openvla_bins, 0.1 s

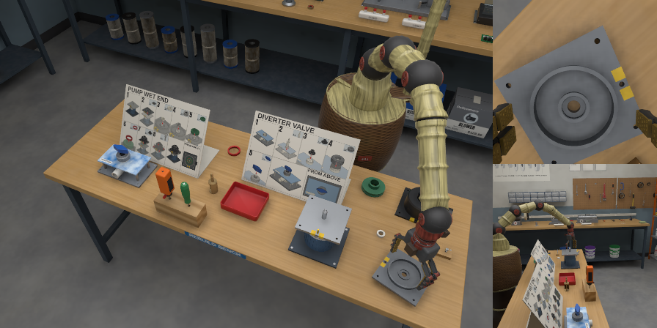R 533 346 1310, 1 69 72, -42 -65 63, 132. Base. Camera 1259, -2 -69 -72

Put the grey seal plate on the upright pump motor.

128 131 132 128 128 128 255 128 128 128
